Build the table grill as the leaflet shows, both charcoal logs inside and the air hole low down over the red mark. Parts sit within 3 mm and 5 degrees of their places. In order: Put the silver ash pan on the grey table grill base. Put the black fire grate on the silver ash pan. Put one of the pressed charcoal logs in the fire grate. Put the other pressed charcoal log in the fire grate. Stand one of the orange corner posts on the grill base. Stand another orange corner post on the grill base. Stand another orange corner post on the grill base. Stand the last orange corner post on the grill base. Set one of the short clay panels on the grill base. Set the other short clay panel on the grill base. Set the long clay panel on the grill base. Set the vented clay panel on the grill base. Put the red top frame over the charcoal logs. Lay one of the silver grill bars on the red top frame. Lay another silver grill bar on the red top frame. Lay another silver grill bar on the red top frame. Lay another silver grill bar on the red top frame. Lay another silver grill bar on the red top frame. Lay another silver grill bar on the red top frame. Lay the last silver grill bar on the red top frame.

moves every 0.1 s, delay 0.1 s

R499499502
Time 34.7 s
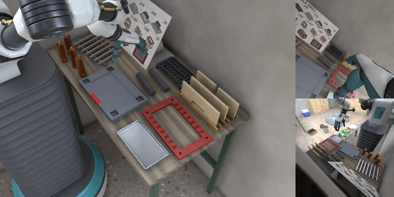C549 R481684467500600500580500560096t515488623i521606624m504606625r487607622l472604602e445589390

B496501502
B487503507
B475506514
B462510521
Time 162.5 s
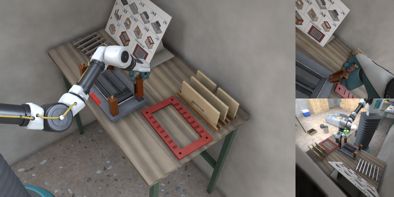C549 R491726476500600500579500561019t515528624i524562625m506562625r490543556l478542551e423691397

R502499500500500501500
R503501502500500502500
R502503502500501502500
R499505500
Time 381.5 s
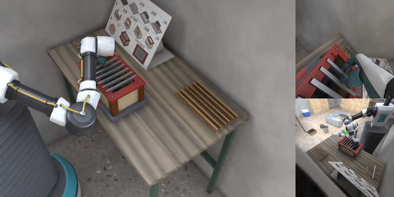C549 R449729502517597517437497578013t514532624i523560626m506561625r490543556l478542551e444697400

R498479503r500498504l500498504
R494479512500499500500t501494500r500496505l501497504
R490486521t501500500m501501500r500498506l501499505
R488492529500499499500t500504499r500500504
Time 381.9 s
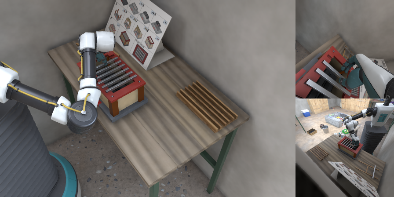C549 R448723503517597517437497577023t515525625i523564626m506563625r490541559l478540554e444700404

R487495535500499499500r500501503l500500503
R485498540r500500502
R483501544500498499500r500500502l500500502
R481503547r500500502
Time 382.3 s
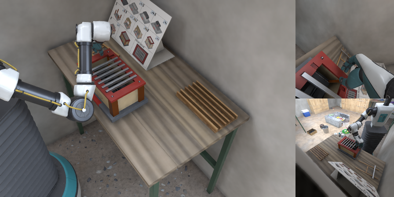C549 R443722518516597517436497577020t515529624i523564626m507564625r490541564l478539558e432720432

R479504548500498499500
R479506549500498499500
R480508549500498498500
R481510548
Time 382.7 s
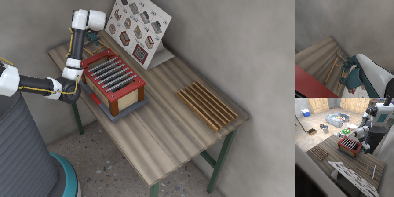C549 R435724538516597517433498574020t515529624i523564626m507564625r490541566l478539559e413725461

R481512548501499499500
R482514547501498499500
R482516547
R482520545501499498500
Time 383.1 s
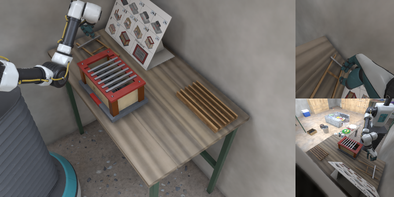C549 R427730558517597518431499573020t515529624i523564626m507564625r490541566l478539559e399720478

R484524542501499498500
R486528537501499499500
R489532529501499499500
R493532519
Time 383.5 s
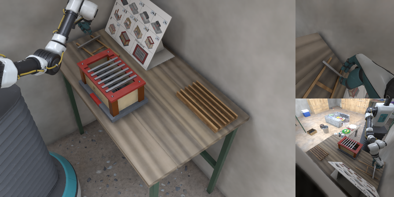C549 R420740577518597518429500571020t515529624i523564626m507564625r490541566l478539559e392711487

R497527510
R500519503501500500500
R500512500
R500506499
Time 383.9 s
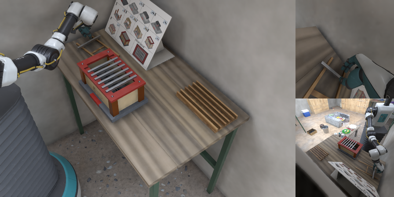C549 R418751582518597518429500570020t515529624i523564626m507564625r490541566l478539559e391708490

hold
R499500499
R499499500
hold
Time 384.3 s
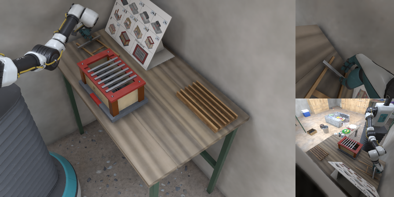C549 R418754582518597518429500570020t515529624i523564626m507564625r490541566l478539559e391708489

hold
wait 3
R499498498
hold
hold
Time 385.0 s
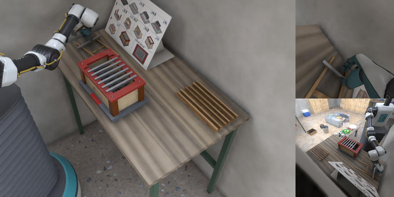C549 R418754582518597519429500570020t515529624i523564626m507564625r490541566l478539559e391708489

hold
R498500498
R498503498
R498506498
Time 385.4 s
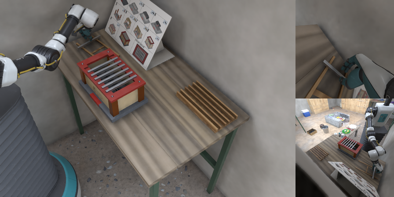C549 R418754582518597518429500570020t515529624i523564626m507564625r490541566l478539559e391709489

R498508499
R499509499
R499507499
R499504500
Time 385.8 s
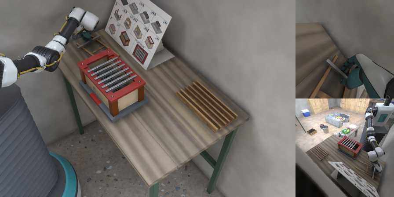C549 R418758582518597518429500570020t515529624i523564626m507564625r490541566l478539559e391710489

R498503500
R498501499
hold
hold
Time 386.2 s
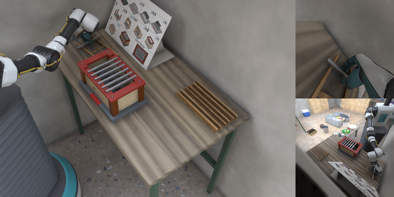C549 R418760582518597518429500570020t515529624i523564626m507564625r490541566l478539559e391710489

hold
R499499500t500505500i501494500m500495500
R499499501
Ri500494500m500495500
Rt500504500i500493500m500495500
Rt500504500i500493500m500495500
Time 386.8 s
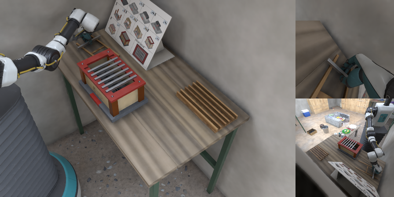C549 R418760582518597518429500570010t515534624i524559626m507559625r490541566l478539559e391709489

Rt500502500i500499499m500494500
Rt501505498i499496498m500498498
R499499499t502513496i498493497m499496497r500500498l501500498
Rt503520492i497489496m499493495r500500497
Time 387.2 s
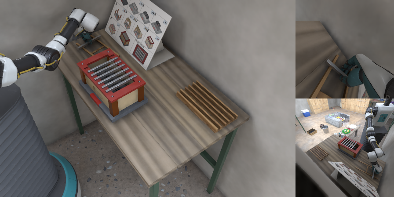C549 R418760582518597519429500570007t515534625i524556626m507556626r490541566l478539559e391709489

Rt502520492m499491496l501500497
Rt502520493i497489496r500500497
Rm499491496r500500497l500500498
Rt503519493l500500498
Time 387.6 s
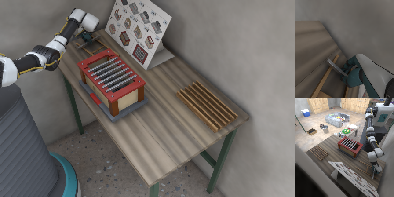C549 R418760582518597518429500570005t514536624i523555626m506556625r490540562l479540556e391709489

R499497499r500500497l500500498
R499488499
R499477498r500501497l500501498
R500463495
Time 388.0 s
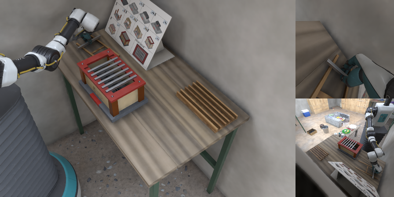C549 R418759582518597518429500570005t514536624i523555626m506556625r490540559l479540554e391709489

R502455488500501500500
R506454477500502500500r499501498l500501498
R510457466500502500500
R513462459500502500500
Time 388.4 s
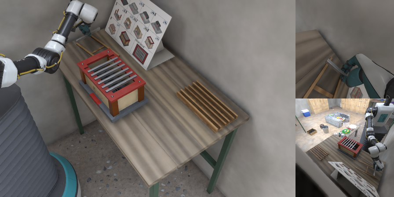C549 R420743577518597519430500571005t514536624i523555626m506556625r490541557l478541552e391712487

R514467455499502500500
R515473452499503500500
R516476450
R516480449499502500500
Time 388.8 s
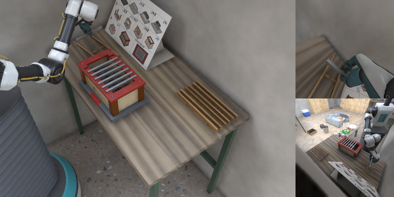C549 R427728556519596518433499574005t514536624i523555626m506556625r490542556l478541551e399722475

R517481448499502500500
R517484448499503500500
R518486447
R517489448500502501500
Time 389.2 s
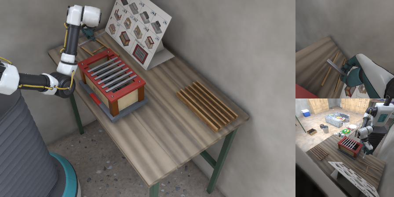C549 R434722538520596517435500576005t514536624i523555626m506556625r490542556l478541551e410726463

R516491450500502501500
R514495455500502501500
R512498461
R508503469499501500500
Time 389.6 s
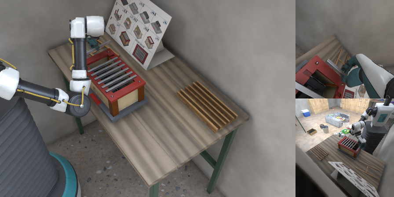C549 R441719517521596517437500578005t514536624i523555626m506556625r490542556l478541551e431721433

R505509480499501500500
R502511490
R500507496
R499502498500501500500
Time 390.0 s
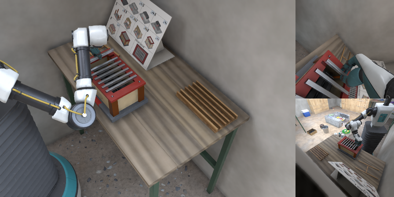C549 R444723507520597516438500579005t514536624i523555626m506556625r490542556l478541551e439711412

R499500499t502519493r500501500
hold
R499499500
hold
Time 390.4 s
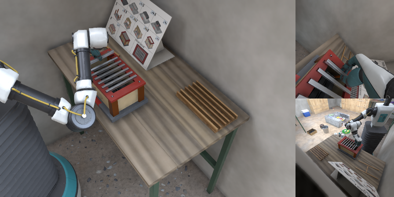C549 R444724507520597516439500579005t514536624i523555626m506556625r490542556l478541551e439710412

R499498500
hold
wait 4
R498498501
hold
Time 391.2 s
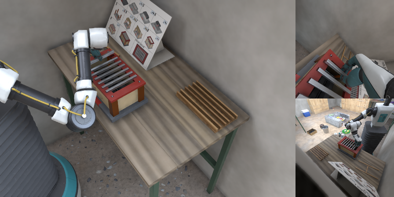C549 R445724507520597516439500579005t514536624i523555626m506556625r490543556l478541551e439710412

hold
hold
R498500501501500503500
R498503501501501505500
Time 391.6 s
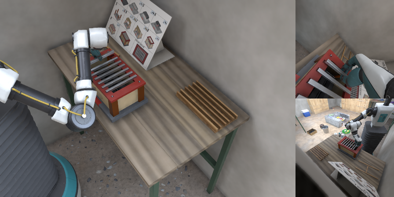C549 R444724507520597516439500579005t514536624i523555626m506556625r490543556l478541551e439711412

R498504501
R498503500
R498502500
R499501500
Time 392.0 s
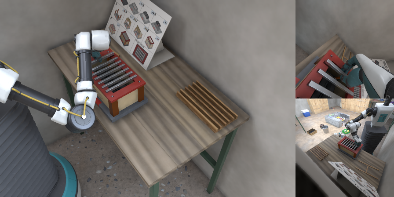C549 R444726508516597516440497580005t514536624i523555626m506556625r490543556l478541551e439711411

R499501500
R499502500
R498502500
R498502500
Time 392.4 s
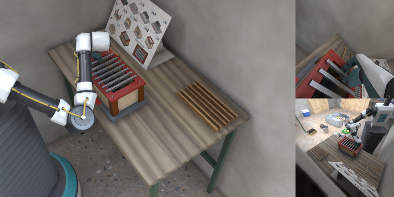C549 R444728508516597516440497580005t514536624i523555626m506556625r490543556l478541551e438712411

hold
R499499500
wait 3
Rt501510497i499494498m500495498
Rt501500500i500499500m500499500
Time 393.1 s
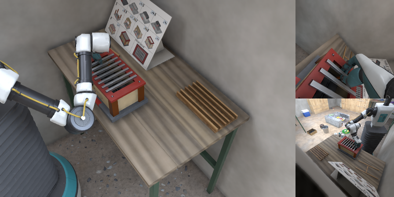C549 R444729508516597516440497580005t514536624i523555626m506556625r490543556l478541551e438712411

Rt500498500i500502500m500502500
Rt500496500i500504500m500504500
Ri500505500m500505500
Rt500498500
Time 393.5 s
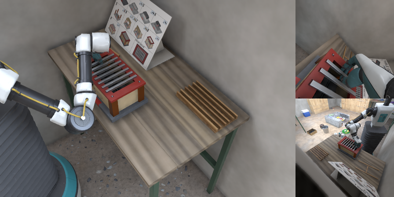C549 R444729508516597516440497580011t514532624i523558626m506559626r490543556l478541551e438712411

Rt501500500i500504500m500502500r500500503l500500502
Rt500501500
Ri500504500r500499502
R498496500i500504500r500499501l500499501
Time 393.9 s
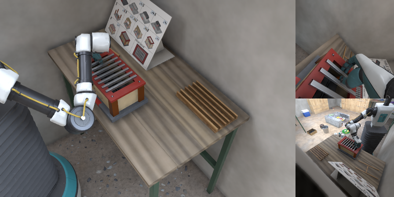C549 R444729508516597516440497580014t514532624i523561626m506562626r490542559l478541553e438712411

R498493501i500504500r500499501
R498491501i500504500
R499492500i500501500l501500501
R499492500t501500500i500498500r500499503l501500502
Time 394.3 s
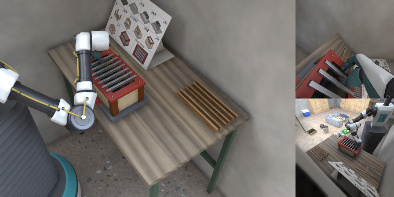C549 R444726508516597516440497580016t514532624i523565625m506562626r490541559l478540553e439712411

R499493500r500499505
Ri501498500
Rr500500502l500500502
Rr500500502
hold
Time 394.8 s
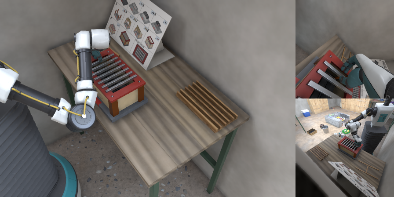C549 R444725508516597516440497580015t515532624i524562626m506562626r490540564l478540556e439710411

R499490500t500488500i500511500m500512500l500500502
R499474500t500482500i500517500m500518500r500500501
R499458500
R498448500
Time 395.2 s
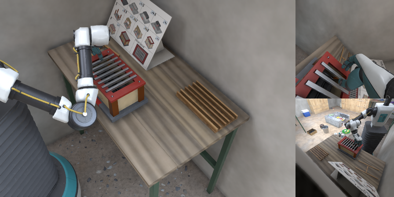C549 R444718508516597516440497580040t515520625i524575626m506575626r490540566l478540558e441708412

R498446500l501499501
R498449500
R498460500
R499475500
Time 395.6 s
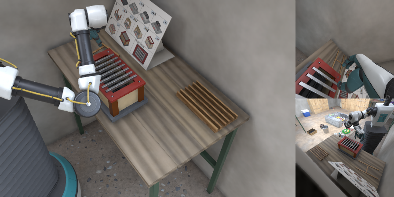C549 R444697507516597517440497580050t515514624i524579626m506580626r490540566l479539559e445701421

R499488500
R499494500
R498496500
hold
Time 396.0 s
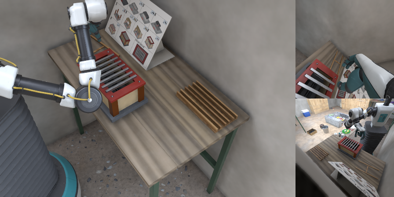C549 R444693508516597516440497580050t515514624i524579626m506580626r490540566l479539559e446700425

hold
hold
R499498500
hold
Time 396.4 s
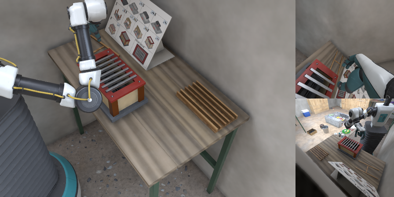C549 R444692508516597516440497580050t515514624i524579626m506580626r490540566l479539559e446700425

hold
hold
hold
hold
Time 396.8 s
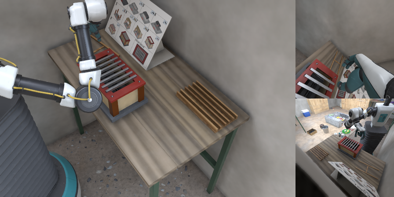C549 R444692508516597516440497580050t515514624i524579626m506580626r490540566l479539559e446700426

done
